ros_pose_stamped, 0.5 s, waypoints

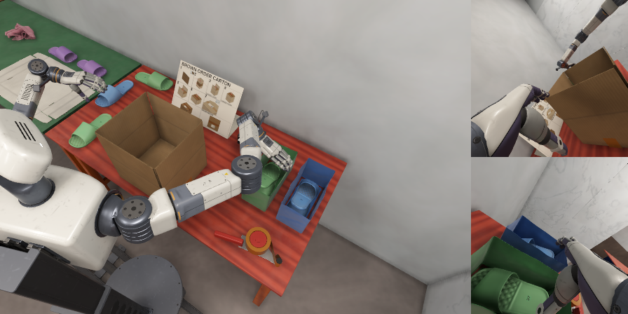R 556 -568 221, -9 -20 -98, -40 -89 22, 96, tips 15 -36 107, 21 130 107, 4 130 108, -13 131 104, -31 125 83. L 619 260 363, 8 -56 -82, -11 82 -57, 96, tips 15 12 123, 21 -105 125, 4 -107 126, -12 -106 122, -28 -104 102. Base. Camera -161 -519 1200, 58 10 -81, 21 -98 3
right_pose: {position: {x: 0.5564, y: -0.5677, z: 0.2211}, orientation: {x: 0.972, y: -0.207, z: -0.025, w: 0.107}}
right_gripper: {position: 0.0960}
right_thumb: {thumb_x: 0.0150, thumb_y: -0.0363, thumb_z: 0.1066}
right_index: {index_x: 0.0207, index_y: 0.1297, index_z: 0.1068}
right_middle: {middle_x: 0.0037, middle_y: 0.1300, middle_z: 0.1084}
right_ring: {ring_x: -0.0128, ring_y: 0.1309, ring_z: 0.1042}
right_little: {little_x: -0.0308, little_y: 0.1252, little_z: 0.0829}
left_pose: {position: {x: 0.6194, y: 0.2603, z: 0.3631}, orientation: {x: -0.065, y: 0.953, z: -0.297, w: 0.021}}
left_gripper: {position: 0.0960}
left_thumb: {thumb_x: 0.0151, thumb_y: 0.0121, thumb_z: 0.1231}
left_index: {index_x: 0.0209, index_y: -0.1047, index_z: 0.1246}
left_middle: {middle_x: 0.0039, middle_y: -0.1065, middle_z: 0.1258}
left_ring: {ring_x: -0.0123, ring_y: -0.1064, ring_z: 0.1220}
left_little: {little_x: -0.0285, little_y: -0.1043, little_z: 0.1022}
base: {forward: 0.0000, left: 0.0000, turn_left: 0.000}

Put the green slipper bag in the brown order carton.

right_pose: {position: {x: 0.5561, y: -0.5658, z: 0.2225}, orientation: {x: 0.972, y: -0.209, z: -0.028, w: 0.102}}
right_thumb: {thumb_x: 0.0155, thumb_y: -0.0363, thumb_z: 0.1072}
right_index: {index_x: 0.0206, index_y: 0.1297, index_z: 0.1068}
right_middle: {middle_x: 0.0037, middle_y: 0.1304, middle_z: 0.1076}
right_ring: {ring_x: -0.0127, ring_y: 0.1304, ring_z: 0.1041}
right_little: {little_x: -0.0309, little_y: 0.1249, little_z: 0.0831}
left_pose: {position: {x: 0.6189, y: 0.2626, z: 0.3625}, orientation: {x: -0.065, y: 0.952, z: -0.297, w: 0.020}}
left_thumb: {thumb_x: 0.0155, thumb_y: 0.0115, thumb_z: 0.1229}
left_index: {index_x: 0.0210, index_y: -0.1053, index_z: 0.1245}
left_middle: {middle_x: 0.0039, middle_y: -0.1066, middle_z: 0.1250}
left_ring: {ring_x: -0.0122, ring_y: -0.1058, ring_z: 0.1215}
left_little: {little_x: -0.0286, little_y: -0.1044, little_z: 0.1021}
base: {forward: -0.0105, left: -0.0301, turn_left: 0.061}
